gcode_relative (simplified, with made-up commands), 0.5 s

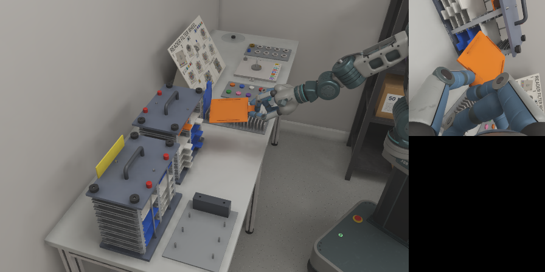R 483 -448 221, 43 -74 -52, -67 -65 35, 22, tips 0 -17 159, -8 0 142, 0 24 157, 23 0 99. Base. Camera 1333 257 951, -52 -59 -62, -75 66 1

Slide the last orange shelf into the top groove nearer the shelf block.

G91 G1 X44.7 Y-11.5 Z-11.2 A7.9 B-18.1 C-10.8 S7.4
